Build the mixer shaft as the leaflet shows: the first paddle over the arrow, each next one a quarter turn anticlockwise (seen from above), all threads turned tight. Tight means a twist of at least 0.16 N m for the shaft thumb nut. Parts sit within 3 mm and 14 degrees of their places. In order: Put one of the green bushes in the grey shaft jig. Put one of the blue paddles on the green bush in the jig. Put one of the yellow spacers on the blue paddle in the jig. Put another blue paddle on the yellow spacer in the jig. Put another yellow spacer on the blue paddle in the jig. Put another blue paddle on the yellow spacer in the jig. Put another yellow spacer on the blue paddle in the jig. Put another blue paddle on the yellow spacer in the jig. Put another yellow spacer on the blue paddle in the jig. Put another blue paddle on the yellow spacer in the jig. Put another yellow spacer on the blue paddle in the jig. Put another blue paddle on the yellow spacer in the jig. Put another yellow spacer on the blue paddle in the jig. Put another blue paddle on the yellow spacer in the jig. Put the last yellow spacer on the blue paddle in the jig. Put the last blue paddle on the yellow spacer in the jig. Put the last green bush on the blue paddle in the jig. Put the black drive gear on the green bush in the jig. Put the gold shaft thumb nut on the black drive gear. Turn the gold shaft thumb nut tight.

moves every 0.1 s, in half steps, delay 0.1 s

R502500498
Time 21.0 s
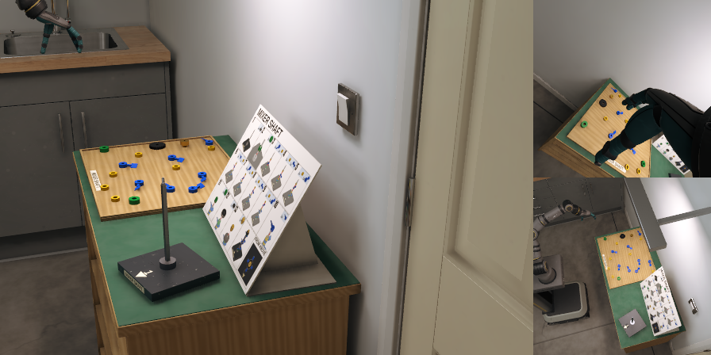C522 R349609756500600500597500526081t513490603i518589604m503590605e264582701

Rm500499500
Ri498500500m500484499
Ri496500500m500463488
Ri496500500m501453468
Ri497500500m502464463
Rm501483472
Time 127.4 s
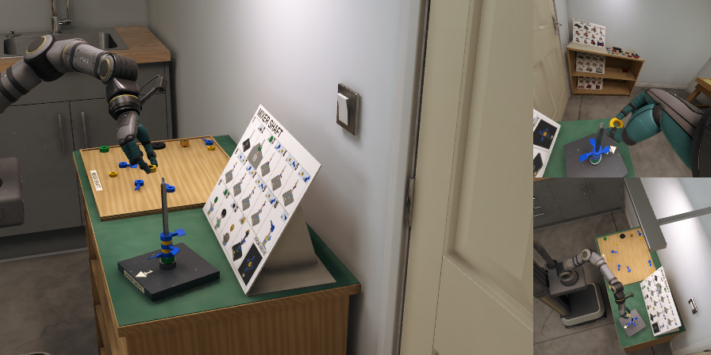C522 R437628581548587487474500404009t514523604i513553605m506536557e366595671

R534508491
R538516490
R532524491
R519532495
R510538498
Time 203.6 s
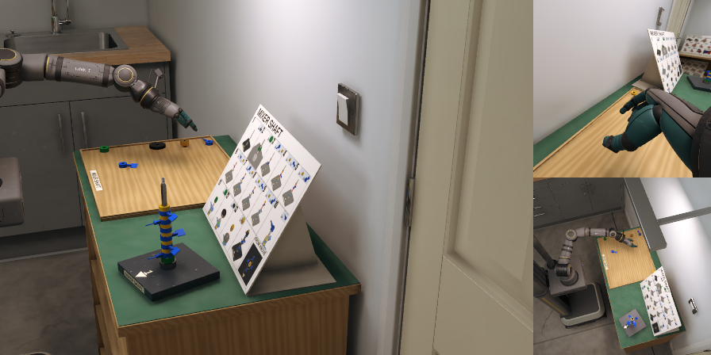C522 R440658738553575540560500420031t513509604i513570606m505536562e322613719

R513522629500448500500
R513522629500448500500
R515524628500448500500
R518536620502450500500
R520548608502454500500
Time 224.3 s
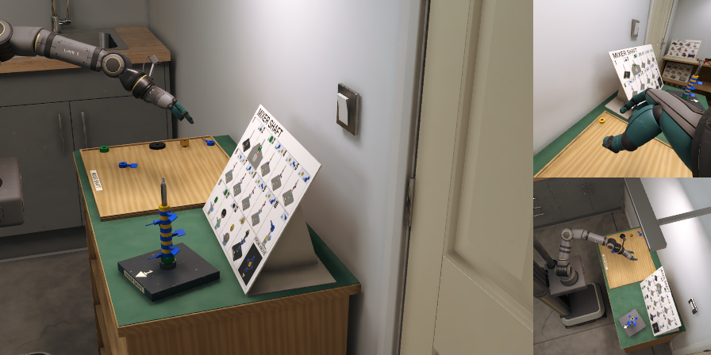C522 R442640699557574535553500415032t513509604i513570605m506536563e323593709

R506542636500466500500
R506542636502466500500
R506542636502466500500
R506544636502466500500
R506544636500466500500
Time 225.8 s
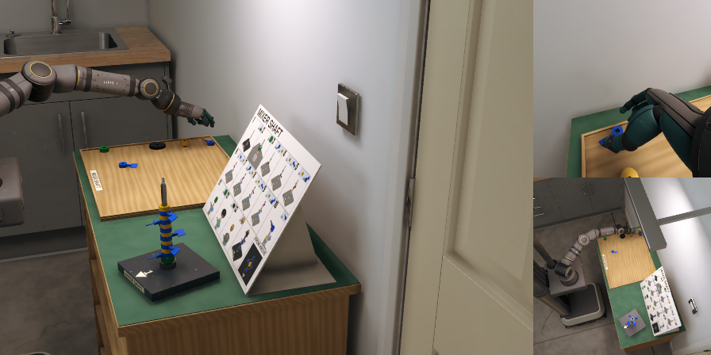C522 R446671777525575562593500462032t513509604i513570605m506536563e344622714

hold
R502500498502500500500
hold
hold
R513510492t500505500i500495500
R524522487
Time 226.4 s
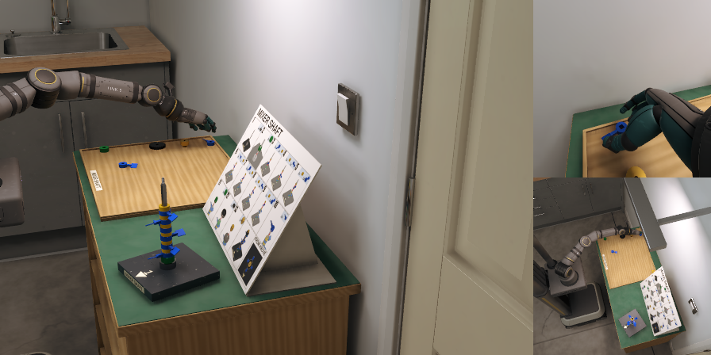C522 R447675778524574562593500464032t513509604i513570605m506536563e346625714

R529536484t500505500i500495500
R526542486t500504500i500496500
R518542489t500504500i500496500
R511538492t500504500
R505526495t500504500i500496500
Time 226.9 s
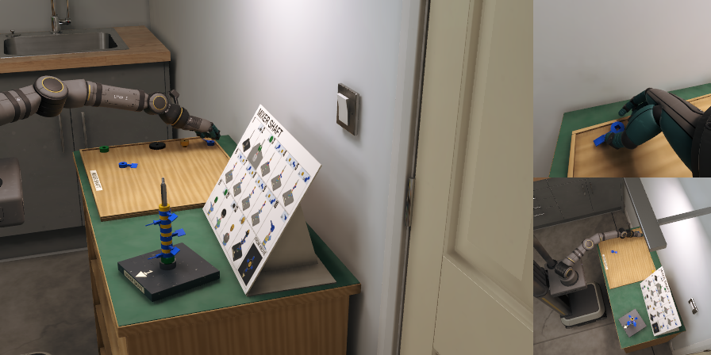C522 R451681775524574562593500464022t513515604i513563605m506536563e351631711

Rt500504500
Rt500504500i499498501
R500510500t500504500i499498500
Rt500504500i499497500
Rt500504500i499496500
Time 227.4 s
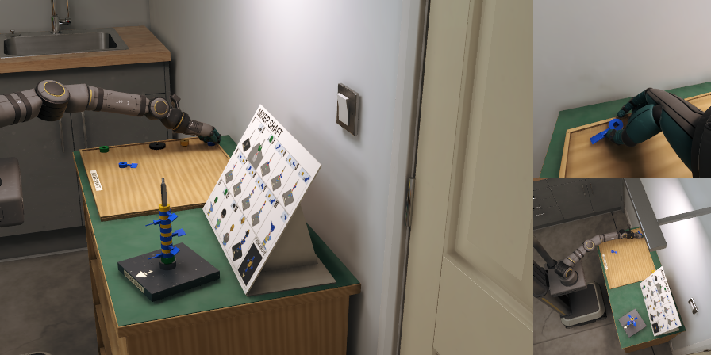C522 R452683775525574563593499464015t513521604i514559605m506536563e352633710

Rt500504500i499497500
Rt500504500i499497500
Rt500499500i499496500
R498498500
R499474496499502504500i499495500
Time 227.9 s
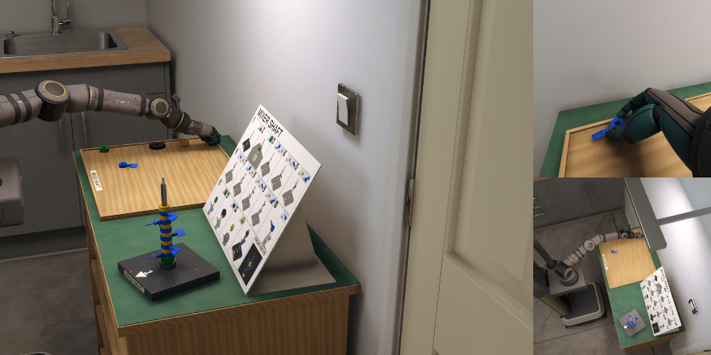C522 R452683775525574562593499464011t513524605i514558606m506536563e352633710

R497452481500508502500i499494500
R495434455500518502500i500494500
R492432420500528500500i500494500
R488436393500538500500i501493500
R487440373500546500500i501493500
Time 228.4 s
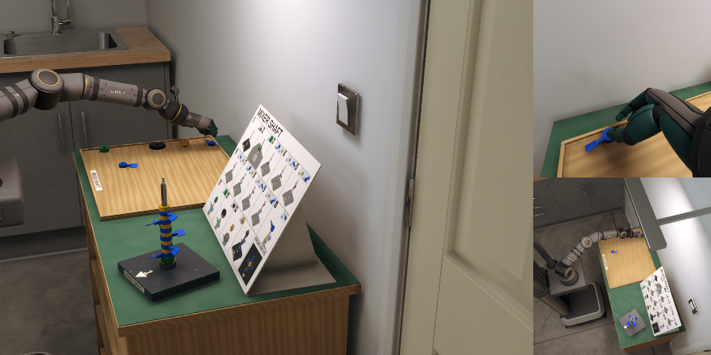C522 R451675769529574560590500457008t513523605i513551606m506536563e347624713

R488442365500550500500i501493499e430456520
R489442361500550500500t500504499e439470517
R489440361500550500500t500508499i501494498m500500498
R488440363500552500500t500505500i500499500m499500500
R488440363500552500500t500503500
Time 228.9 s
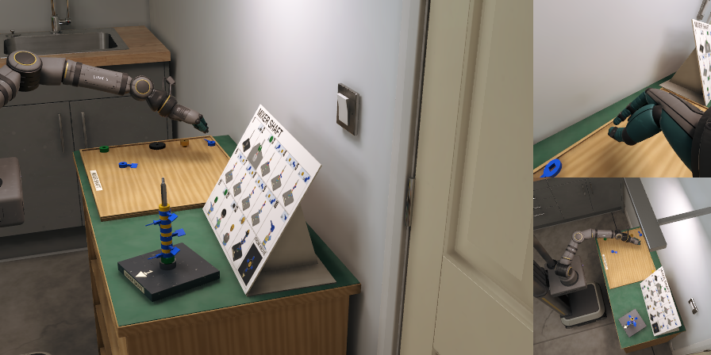C522 R450663743547574548572500431001t513526604i514542605m506536562e333614717

R490442363500552500500t500503501m500500501
R490440363500552500500t500504500
R490440363500552500500t500504500
R490440363498552500500t500505500
R490442365498550500500t500505500
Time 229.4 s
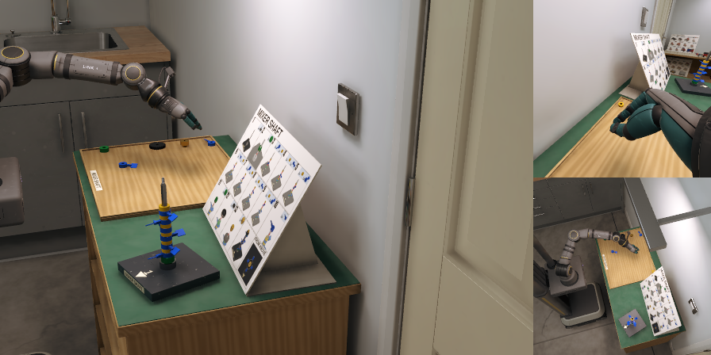C522 R448652716560574530544500410000t513531604i514542605m505536562e328611717

R492444365498550500500t500505500
R492446363500548500500t500504498i501495498m500500499
R492448363500548500500t500504498i501494498m500500498
R492450361500544500500t500504498m500500497
R493454359500542502500m500500497
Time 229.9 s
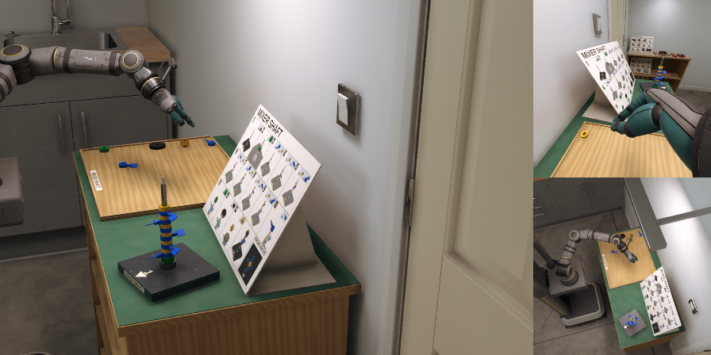C522 R446641688567574508511500401000t513533605i514542605m505537562e331610716

R493460357500538500500e545494481
R493464357500534500500m500500498
R493470357500530500500
R491474355500526500500
R492480353500524500500i501496499
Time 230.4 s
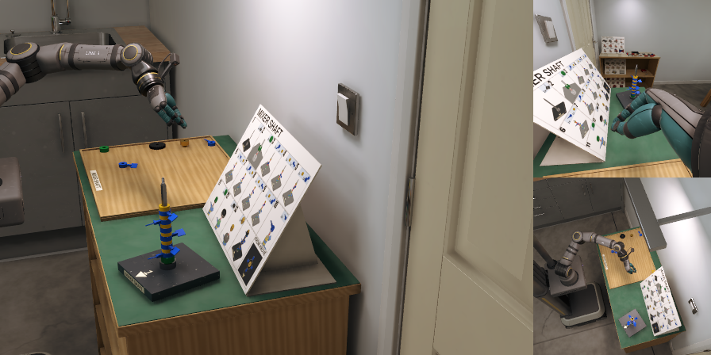C522 R444632659566574490485500401000t513533604i514542605m505537558e340608712

R492484351500520500500
R492488351498516500500
R492492351498514500500t500504499
R492494351498512500500
R492496351500512500500
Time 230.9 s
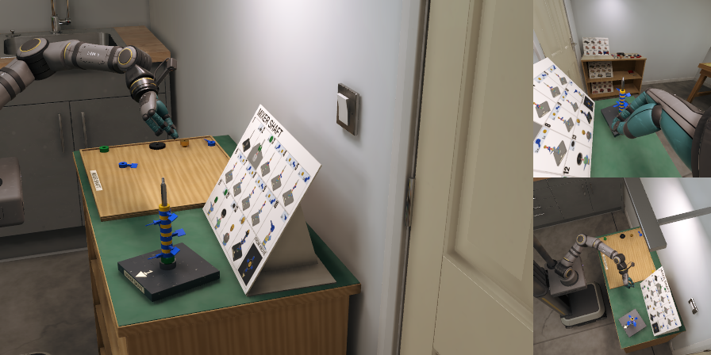C522 R442629629564574481472500404000t513533604i515542605m505537558e350603703

R492496351500510500500
R492496353500510500500t500504498
R494494366500508500500
R493496384500508500500i500497499
R496496417t500503499
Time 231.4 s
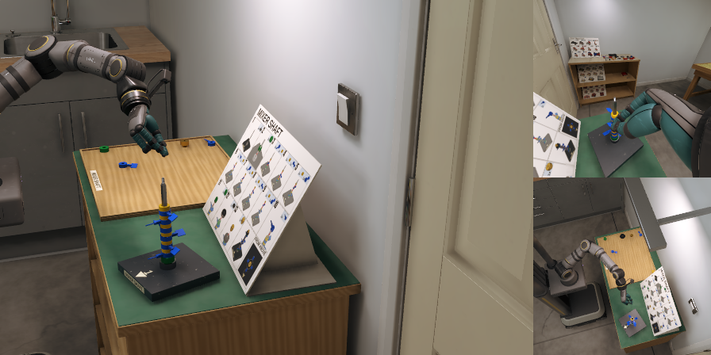C522 R441629600562575476465500406000t513533604i515542605m505537558e361599689

R497496453
hold
hold
R500500498
hold
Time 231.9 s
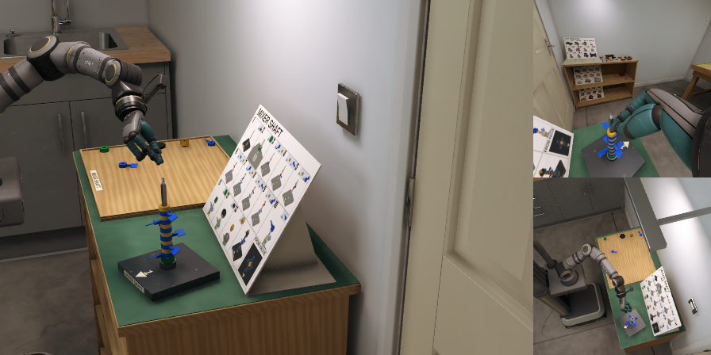C522 R440628589562575475463500407000t512533604i514542605m505537558e364598682

R499500504i501498499
R500502526500494500500t500496500i500505501m500500501
R502504553500488500500t500484501i499519502m500500503e476496537
R503506589500478500500t500476500i498527502m500500504e457490554
R503508616500472500500i498524500m500500504
R503510632500468500500i499517498
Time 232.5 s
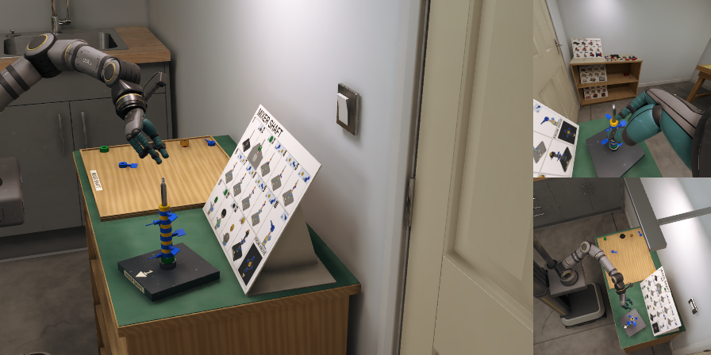C522 R441629598564575480470500405019t512516605i514558608m505536561e361597686

R502510638500466500500
R501512640500466500500
R503512642500466500500i500501499
R503512642502466500500t501501500
R503512642502466500500
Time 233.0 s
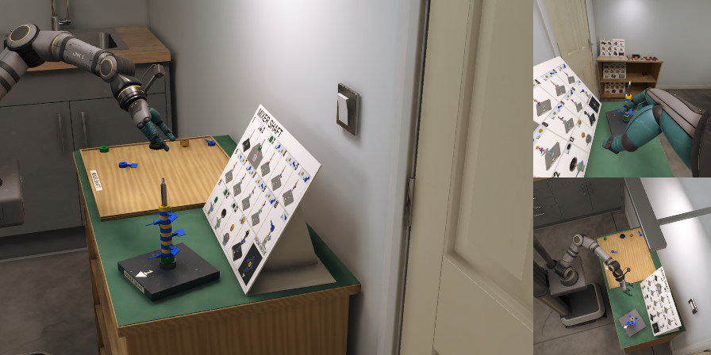C522 R441631627567574494492499400033t512508604i513570605m505536563e347594699

R503510640502466500500
R503510640500466502500
R505510640500466502500
R505512640500466500500
R505514640500466500500
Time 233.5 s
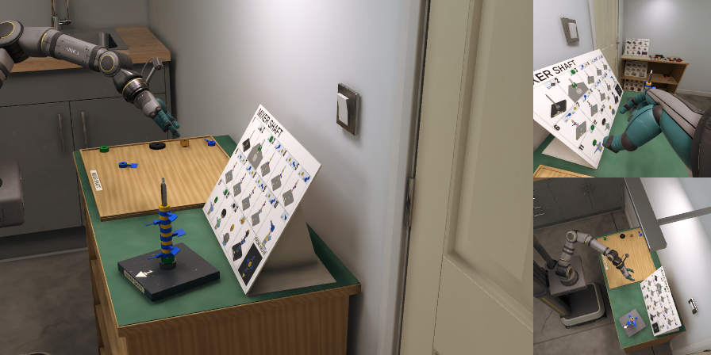C522 R442633656566575510516500401031t513509604i513570605m505536563e333593706

R505518640502464500500
R505520640502464500500
R506524638502464500500
R506528638500466500500
R504532638500466500500
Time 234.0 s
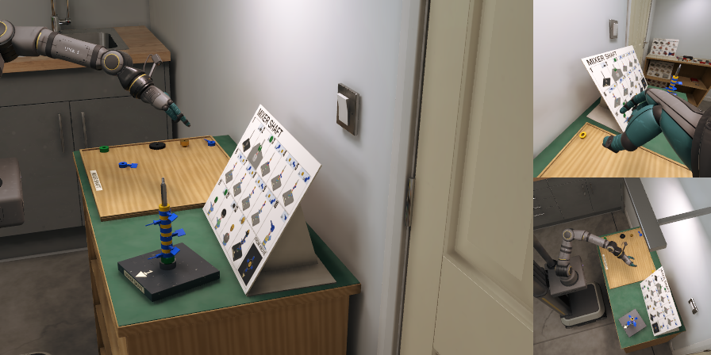C522 R443637685562574526539500408031t513509604i513570605m505536563e326593708

R504536636500466500500
R504540636500466500500
R506542634502466500500
R506542634502464500500
R506542634502464500500
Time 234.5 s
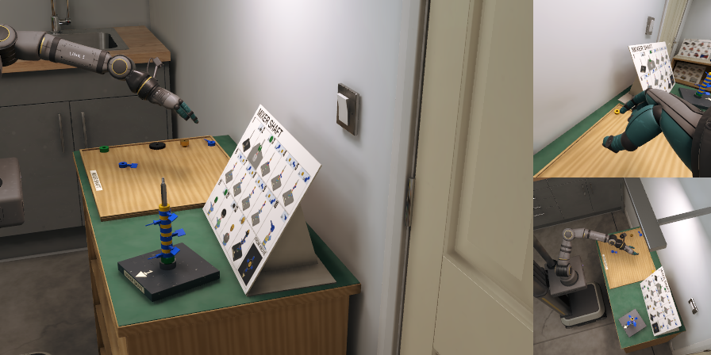C522 R443645713554574539559500420031t513509604i513570605m505536563e324596711

R506542636500464500500
R506542636500466500500
R506544636500466500500
R506542634502466500500
R506544634502466500500
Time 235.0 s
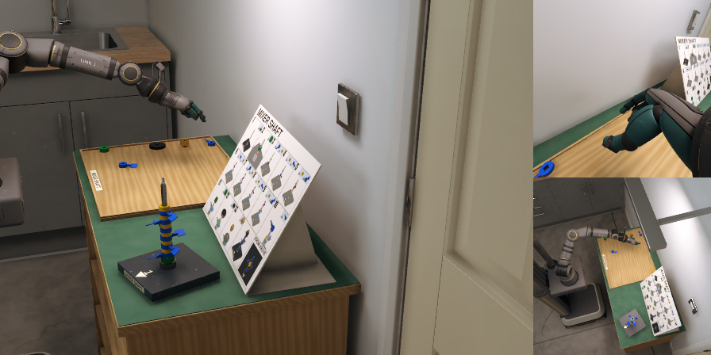C522 R444654741543575551577500436031t513509604i513570605m505536563e328601713

R506544634502466500500
R508546633502466500500
R510556623500466500500
R514566609500470498500
R515574577502478500500
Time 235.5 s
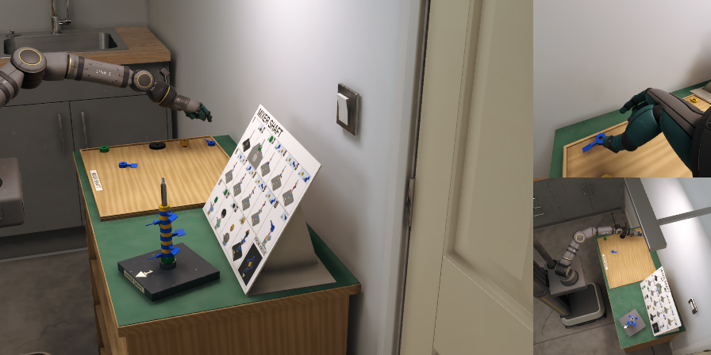C522 R445663768529575559590500456031t513509604i513570605m505536563e338612714

R515570547502486500500
R513550520
hold
hold
hold
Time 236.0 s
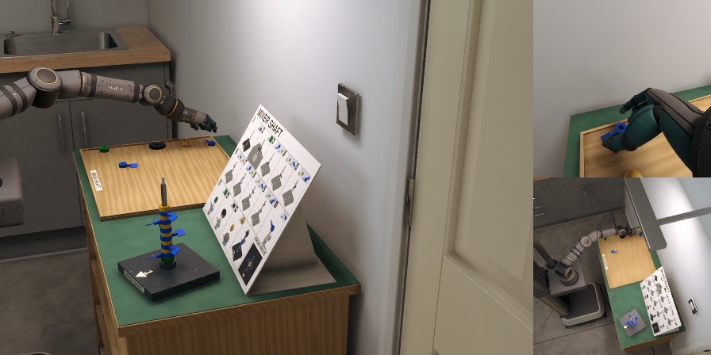C522 R447674777525575562593500463031t513509604i513570605m505536563e347624713

hold
hold
hold
R501498496
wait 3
R511508492t500503500i500497500
R522522485t500505500i500495500
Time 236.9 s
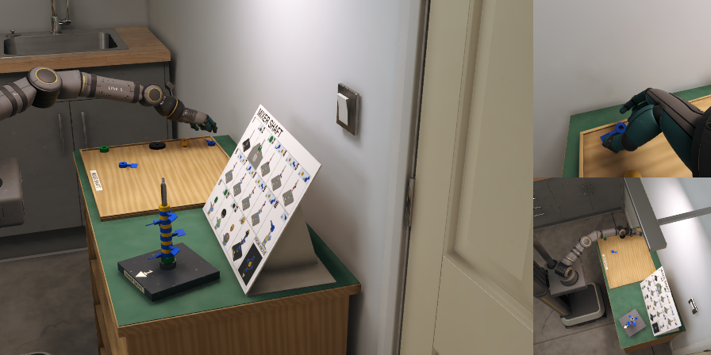C522 R447674777525574562593500463031t513509604i513570605m505536563e347624713

R529536482i500495500
R529544484t500505500i500495500
R520544489t500504500i500495500
R511540494t500504500i500495500
R505526495t500504500i500496500
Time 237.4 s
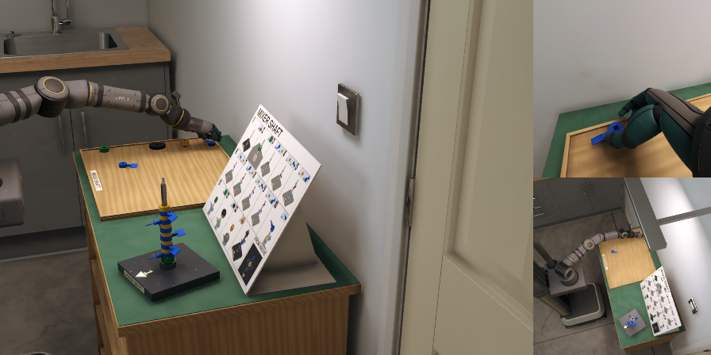C522 R452682774525575562593500463021t513516604i513562605m505536563e352630710

Rt500504500i500496500
Rt499504500i499501500
Rt499504500i499501500
Rt499504500
Rt500504500
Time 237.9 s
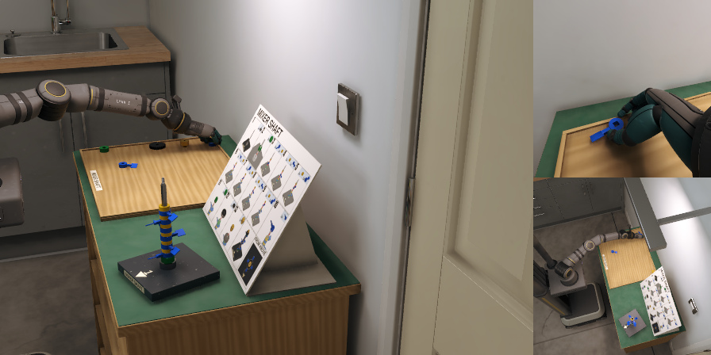C522 R453684774525574562593500463015t513521604i514560605m505536563e352632710

Rt500504500
R500506498t501500500i499500500
Rt501503499i500496499m500500498
Rt501504499i500495499m500500497
hold
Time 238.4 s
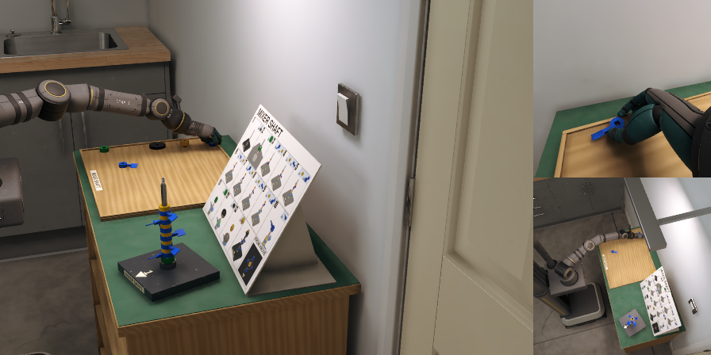C522 R453684774525574562593499463013t513523604i514560605m505537562e352633710

Rm500500497
R499488496m500500497
R499464492500502502500
R498442473500510500500m500500498
R494430446500518500500t500503499i500496499m500500498
R490432416500530500500t500502500i500498500
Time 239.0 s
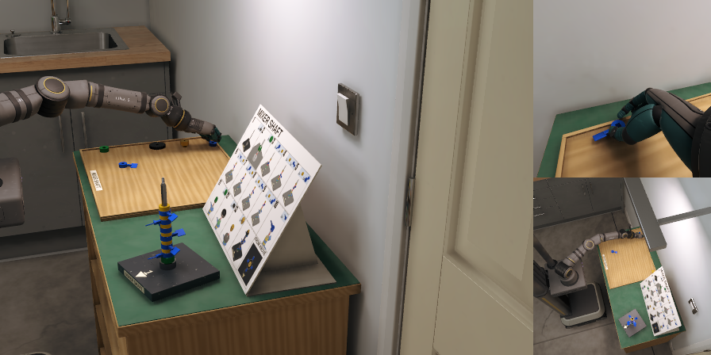C522 R453680773526574562592500462008t513526604i514557604m505537557e351629711

R488436389500538500500t499497501i499503501m500500501
R487440371500544500500t499501501i499499501m500500506e428440522
R486442362500546500500t499502501e433454518
R487442360500548500500t500504500i500496500
R486442362500548500500t500505500i500495500
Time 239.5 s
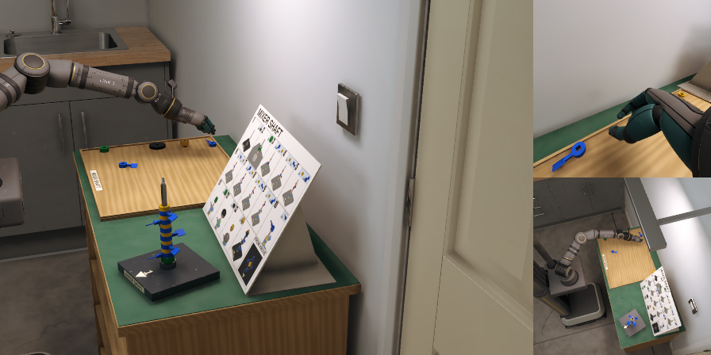C522 R451667752540574554581500441006t512527605i513556605m506536561e338615715

R488440363500548500500t500505500
R488440363500548500500t500504500i500496500
R488440363500550500500t500505500i501495500
R488442363500550500500t500505500i501495500
R490442363500550500500i501495500
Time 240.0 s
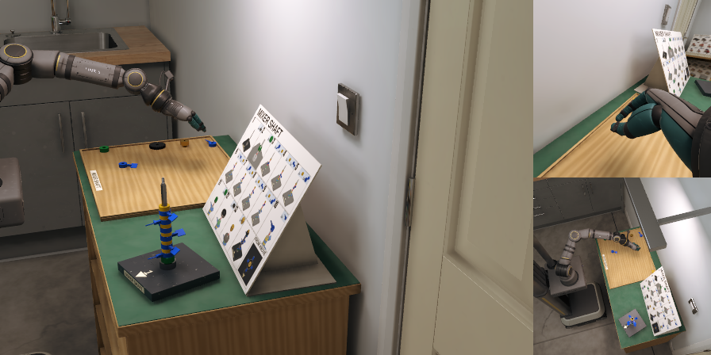C522 R449656724555574539558500418000t513533605i513550605m505537562e329609716

R490442363500548500500i500495500
R490442363498548500500i500495500
R490442365498548500500t500505498i500495498
R490444365498546502500i501495498m500500498
R490448363500544500500t500504499i500497499
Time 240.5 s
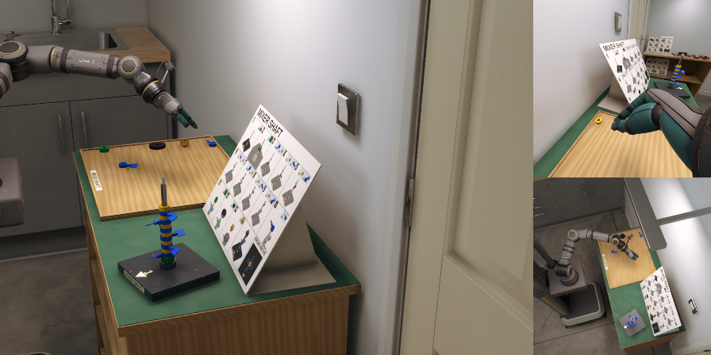C522 R447644697565574519528500404000t512535605i514544606m505537562e329608716

R490452361500540500500i500498499
R491456359500538500500
R491460359500534500500t501504499i500500499m500500501
R491466357500532500500t501503499i500501500e544490478
R491472355500528500500
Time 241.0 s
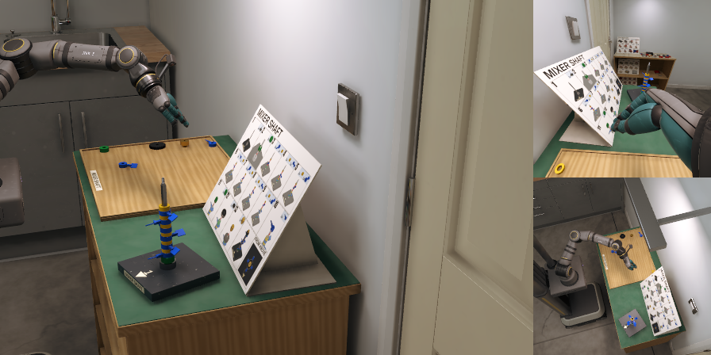C522 R444635669567574500500500400000t512534605i514543605m506537560e335605713

R491476355500524500500m500500501
R492480353500522500500
R490484353500518500500
R490490353500516500500
R490492351500512500500
